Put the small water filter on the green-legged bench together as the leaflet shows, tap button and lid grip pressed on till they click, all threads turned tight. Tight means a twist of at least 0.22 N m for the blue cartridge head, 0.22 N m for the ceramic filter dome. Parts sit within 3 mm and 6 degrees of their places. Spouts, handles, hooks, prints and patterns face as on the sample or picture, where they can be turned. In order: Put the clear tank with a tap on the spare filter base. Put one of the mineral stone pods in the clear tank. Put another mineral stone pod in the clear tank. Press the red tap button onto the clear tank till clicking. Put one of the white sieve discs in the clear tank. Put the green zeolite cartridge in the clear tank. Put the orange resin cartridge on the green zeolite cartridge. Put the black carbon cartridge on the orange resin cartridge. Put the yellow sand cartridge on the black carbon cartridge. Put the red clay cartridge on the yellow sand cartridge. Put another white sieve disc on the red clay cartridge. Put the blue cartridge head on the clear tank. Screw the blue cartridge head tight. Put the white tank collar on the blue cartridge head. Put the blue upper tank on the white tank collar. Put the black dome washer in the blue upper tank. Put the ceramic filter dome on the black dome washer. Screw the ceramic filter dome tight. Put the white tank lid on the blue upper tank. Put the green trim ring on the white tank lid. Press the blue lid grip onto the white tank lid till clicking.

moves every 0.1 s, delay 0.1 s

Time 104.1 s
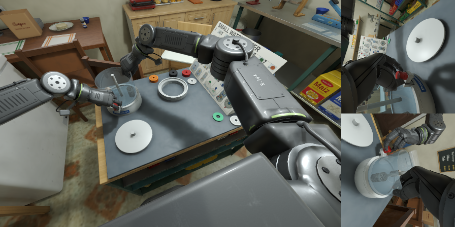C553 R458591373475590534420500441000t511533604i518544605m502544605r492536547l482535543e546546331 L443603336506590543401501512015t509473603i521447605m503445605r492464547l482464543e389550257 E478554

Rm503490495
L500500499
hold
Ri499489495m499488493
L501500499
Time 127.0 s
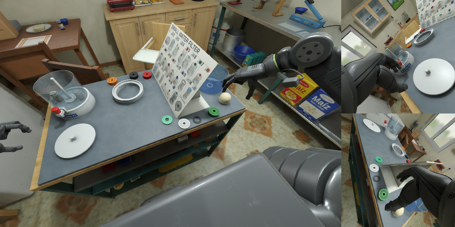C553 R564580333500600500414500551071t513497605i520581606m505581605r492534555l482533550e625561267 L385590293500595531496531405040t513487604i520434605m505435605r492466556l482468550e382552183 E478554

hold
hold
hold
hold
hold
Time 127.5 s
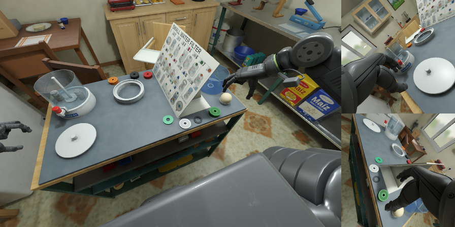C553 R565579333500600500414500551071t513497605i520581606m505581605r492534555l482533550e626561267 L386591293501595531496531405040t513487604i520434605m505435605r492466556l482468550e384552183 E478554

hold
R498511503e501494499
R496524508e501491501
R493541514e501492504
R491552518
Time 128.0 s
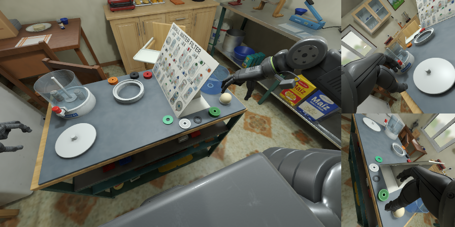C553 R564583334500600500414500551071t513497605i520581606m505581605r492534555l482533550e627559267 L386591293501595531496531405040t513487604i520434605m505435605r492466556l482468550e384552184 E478554

R490557520
R490555519
R492546515
R495534511
R497520506
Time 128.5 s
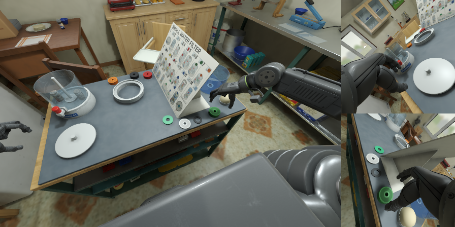C553 R560607343500600499414501551071t513497605i520581606m505581605r492534555l482533550e625554275 L386591293501595531496531405040t513487604i520434605m505435605r492466556l482468550e384552183 E478554

hold
hold
hold
hold
hold
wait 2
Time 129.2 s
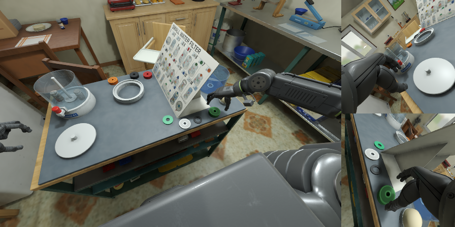C553 R559611344500600500414500551071t513497605i520581606m505581605r492534555l482533550e625554277 L386591293501595531496531405040t513487604i520434605m505435605r492466556l482468550e384552183 E478554

R500499499
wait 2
R500508500t500505500i499496500m500495500
R501516500
R501523500m500495501
R502526500501500501500t499504500i500497500m500495501
R501524500t499504500i500497500m500495500
R501520500t500504500i500497500m500495500
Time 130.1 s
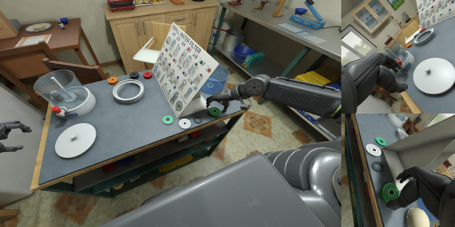C553 R559618344500600500414500551061t513503605i520577606m505575606r492534555l482533550e624553279 L386591293501595531496531405040t513487604i520434605m505435605r492466556l482468550e384552183 E478554

R501512499t500504500i500497500m500495500
Rt500499500i500497500m500495500
Ri500497500m500495500
Ri500497500m500500499
Ri500496500
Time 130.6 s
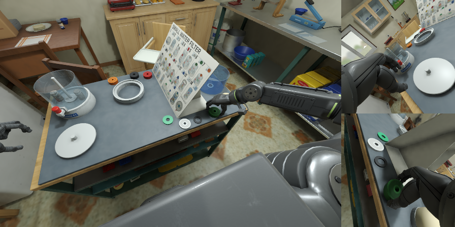C553 R560623345500600501414499551053t512504605i519572606m505569606r492534555l482533550e624553280 L386591293501595531496531405040t513487604i520434605m505435605r492466556l482468550e384552183 E478554

hold
Ri500496500
Ri500496500
Ri501500500
Rt501511500i500496499m500495500r500500499
Rt501522498i499491498m500490498r500500497l501500498
Rt502529496i499486498m500487498
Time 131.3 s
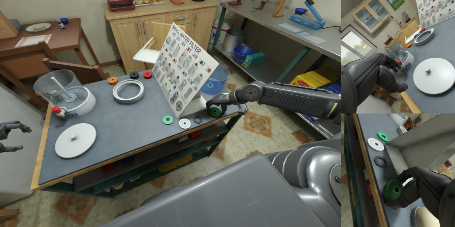C553 R560623345500600501414499551050t513506605i520568605m505568605r492534555l482533550e624553280 L386591293501595531496531405040t513487604i520434605m505435605r492466556l482468550e384552183 E478554

Rt501526496
R500497500t502528495i498483497m500487497r500500498l501500498
R502485501500502500500i498483497m500487497r500500498
R504470503500504500500r500500498l500500498
R509451506500509500500r500500498l500500498
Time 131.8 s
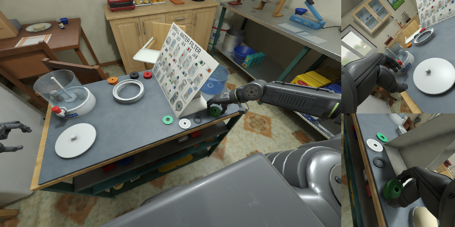C553 R560621345500600500415499552047t513507605i520567605m505566605r492534551l483533547e624553280 L386591293501595531496531405040t513487604i520434605m505435605r492466556l482468550e384552183 E478554

R514437509500514500500
R519426512500518500500r500500498l500500498
R520422514499519500500
R520425514499519500500
R518431513499518500500
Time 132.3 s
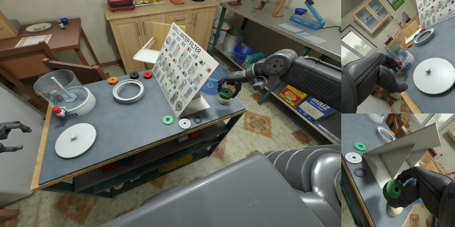C553 R567592350500600500428500570047t513507605i520567605m505566605r492534549l482533544e626553274 L386591293501595531496531405040t513487604i520434605m505435605r492466556l482468550e384552184 E478554

R514444510500515499500r500501499l500501499
R510459506500511499500
R505476503
hold
R501497500r500501499l500501500
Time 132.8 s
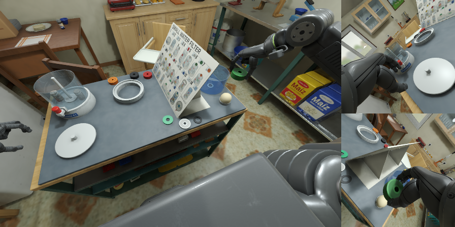C553 R571572354500600500442500581047t513507605i520567605m505566605r492535548l482534543e625551277 L386591293501595531496531405040t513487604i520434605m505435605r492466556l482468550e384552183 E478554

hold
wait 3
R500497499 L500498499
R500492499e500494500 L500492499e500493500
R500483499e500485500 L500483499e500484500
R500475499e500477500 L501475499e500476500
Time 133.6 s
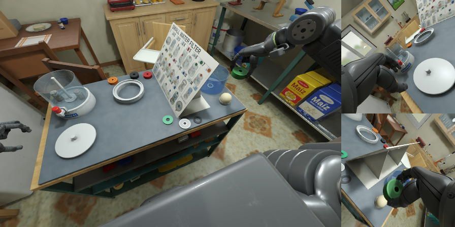C553 R572572354500600500442500581047t513507605i520567605m505566605r492535547l482535543e625551277 L386591293501595531496531405040t513487604i520434605m505435605r492466556l482468550e384552183 E478554

R500469498e500473501 L501469499e500473500
R500467499e500472501 L500467499e500472500
R500469499e500472501 L500469499e500472500
R500471499e500472500 L500472499e500472500
R501473499e500472499 L500473499e500472500
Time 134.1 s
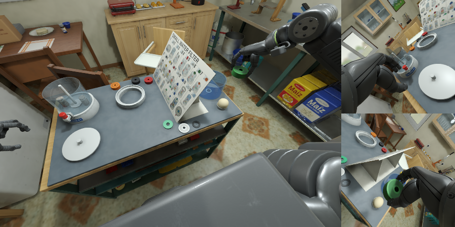C553 R571570354500600500442500581047t513507605i520567605m505566605r492535547l482535543e625551278 L386589293501595531496531405040t513487604i520434605m505435605r492466556l482468550e384552183 E478554

R501472499e500472499 L500472499e500472500
R501475499e500473499 L500475499e500472500
R500481499e501477498 L500481499e500475501
hold
hold
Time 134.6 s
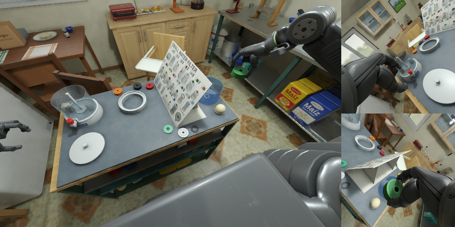C553 R572572354500600500442500581047t513507605i520567605m505566605r492535547l482535543e625551277 L385590293501595531496531405040t513487604i520434605m505435605r492466556l482468550e384552183 E478554

hold
hold
hold
B500500501
B500500507
B501500518
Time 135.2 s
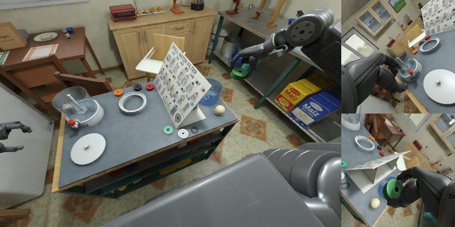C553 R572573354500600500442500581047t513507605i520567605m505566605r492535547l482535543e625552277 L386591293501595531496531405040t513487604i520434605m505435605r492466556l482468550e384552183 E478554

B502499531
B502499542
B502499552
B503499561
B504499568
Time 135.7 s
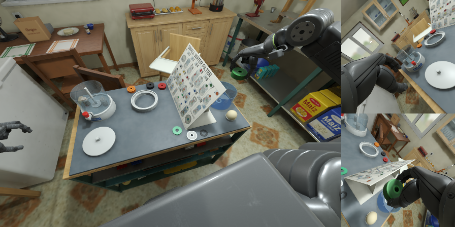C553 R572573354500600500442500581047t513507605i520567605m505566605r492535547l482535543e625552277 L385591293501595531496531405040t513487604i520434605m505435605r492466556l482468550e384552183 E478554

B504499572
B503499575
B503498576
B504498575
L501499498 B504499571
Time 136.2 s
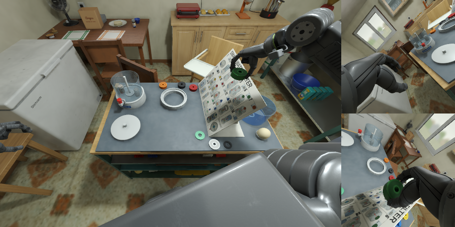C553 R572573354500600500442500581047t513507605i520567605m505566605r492535547l482535543e625552277 L386591293501595531496531405040t513487604i520434605m505435605r492466556l482468550e384552183 E478554

B503499566
B502499559
B502499550
B502499539
B502500528
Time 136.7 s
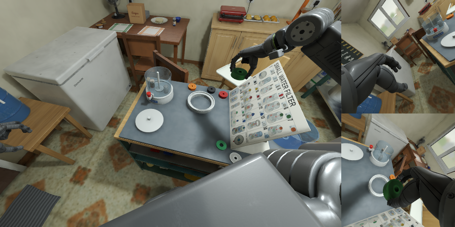C553 R572573354501600500442501581047t513507605i520567605m505566605r492535547l482535543e625552277 L386591293501595531496531405040t513487604i520434605m505435605r492466556l482468550e384552183 E478554

B501500516
hold
hold
hold
hold
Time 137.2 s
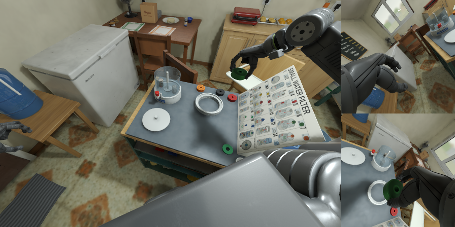C553 R572573354500600500442501581047t513507605i520567605m505566605r492535547l482535543e625552277 L386591293501595531496531405040t513487604i520434605m505435605r492466556l482468550e384552183 E478554

R500499499
hold
hold
hold
hold
R500502499e500503500 L500503499e500503500
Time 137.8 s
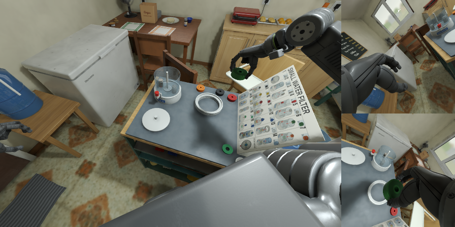C553 R572572354500600500442500581047t513507605i520567605m505566605r492535547l482535543e625552277 L386591293501595531496531405040t513487604i520434605m505435605r492466556l482468550e384552183 E478554

R500509499e500510500 L500509499e500510500
R500518499e500517500 L500518499e500517500
R500526499e501522498 L500526499e500521500
R500527499e500523499 L500527499e500522500
R501523499e500521499 L501523499e499521500
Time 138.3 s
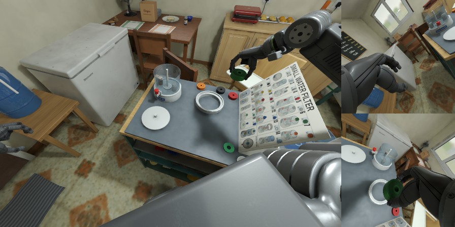C553 R572574354500600500442501582047t513507605i520567605m505566605r492535547l482535543e625551277 L385593293501595531496531405040t513487604i520434605m505435605r492466556l482468550e384551183 E478554

R501521498e500521500 L501521499e500521500
R501521498e500522500 L501522498e500522500
R500523499e500524500 L500523499e500523500
R500522499e500523501 L500522499e500523500
R500522499e500523501 L500522499e500524500
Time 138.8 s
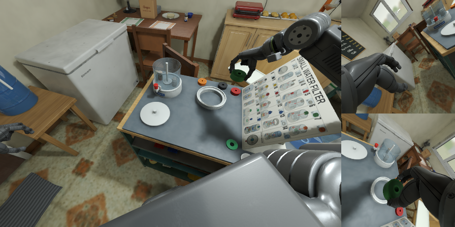C553 R572575354500600500442500581047t513507605i520567605m505566605r492535547l482535543e625551276 L386593293501595531496531405040t513487604i520434605m505435605r492466556l482468550e384551183 E478554

R500521499e500524501 L500522499e500525500
R500518499e499525502 L500518499e500526499
R500511499e499517502 L500511499e500518500
hold
hold
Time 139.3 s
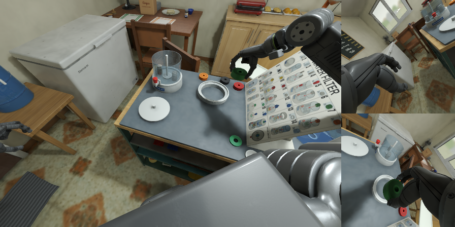C553 R572572354500600500442500581047t513507605i520567605m505566605r492535547l482535543e625552277 L385591293501595531496531405040t513487604i520434605m505435605r492466556l482468550e384552183 E478554

hold
R490499505
R479499513500499500500
R463499524500498500500t501528494m501487496r499501500
R451499532
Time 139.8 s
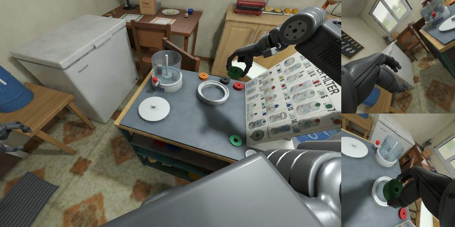C553 R567573357500600500442501581047t513507605i520567605m505566605r492535547l482535543e624550280 L385591293501595531496531405040t513487604i520434605m505435605r492466556l482468550e384552184 E478554

R442499538500497500500
R436500542501497500500
R434501543501497501500
R433501543501497501500e449481554
R433502543501497501500e444483550
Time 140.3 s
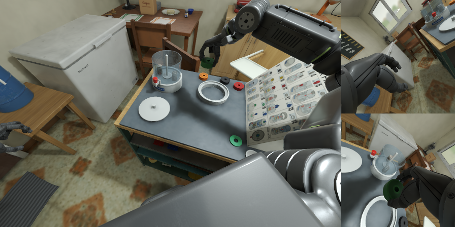C553 R541573375501600499438501579047t512507604i521566605m506566605r491536547l482535543e611541303 L386592293501595531496531405040t513487604i520434605m505435605r492466556l482468550e384552183 E478554

R433503544501497500500e438486546
R433504544502497500500e433492542
R433505543e428496537
R438505539502498501500t503528495 L501499499
R446505535501498501500
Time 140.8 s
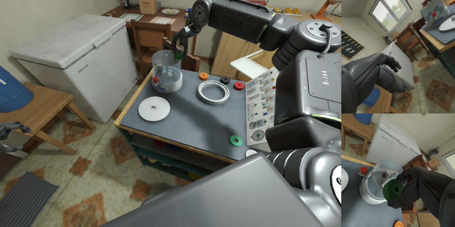C553 R512574394501600499435501576047t512507604i521566605m506566605r491536547l482535543e584535323 L386591293501595531496531405040t513487604i520434605m505435605r492466556l482468550e384552183 E478554

R459504527501498501500
R471503518
R485501510
hold
hold
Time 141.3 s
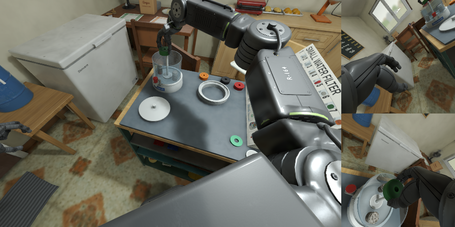C553 R497576404500600499433501574047t512507604i521566605m506566605r491536547l482535543e561537330 L386591293501595531496531405040t513487604i520434605m505435605r492466556l482468550e385552182 E478554

R501499500501500500500
hold
R502500499
R507502500
R512504501
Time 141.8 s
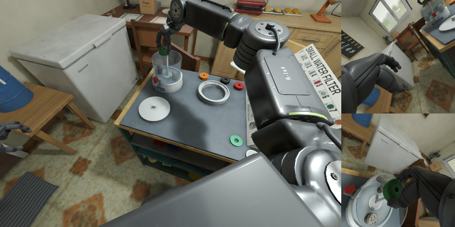C553 R497576404500600500433500574047t512507604i521566605m506566605r491536547l482535543e561537330 L386591293501595531496531405040t513487604i520434605m505435605r492466556l482468550e385552183 E478554

R511504501t503529495
hold
hold
R501499499
hold
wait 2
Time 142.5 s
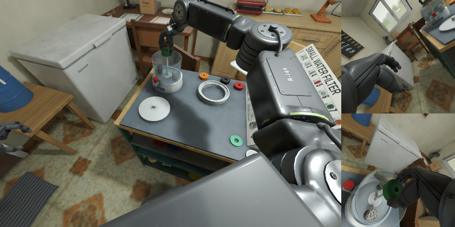C553 R500577405500600500433500574047t513507604i521566605m506566605r491536547l482535543e563538330 L386591293501595531496531405040t513487604i520434605m505435605r492466556l482468550e384552183 E478554

R502499499
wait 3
R501501498
R501503498
R501505498
R501506499
R501506499
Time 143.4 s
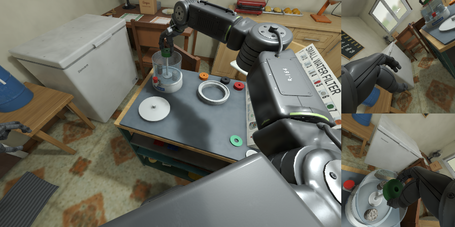C553 R500579405500600500433500574047t513507604i521566605m506566605r491536547l482535543e563539330 L386591293501595531496531405040t513487604i520434605m505435605r492466556l482468550e384552183 E478554

R501505499
R501503498
hold
hold
hold
